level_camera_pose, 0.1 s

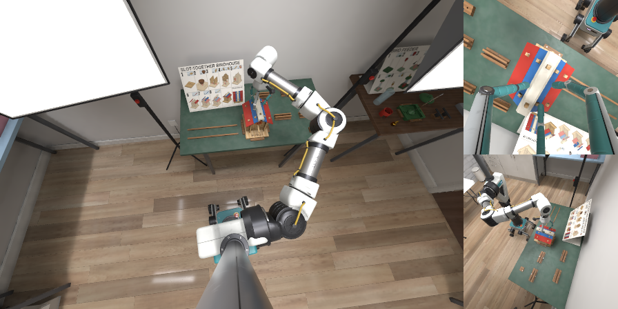R 150 774 618, 2 100 -1, -99 2 -11, 56, tips 0 -34 199, 29 17 200, -29 17 199. Base. Camera 998, 0 93 36, 100 0 0
R538693404502600499401502489056t500500500i500500500m500500500 B500500500

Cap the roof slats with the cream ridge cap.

R538685404502600499401502489055m500501499
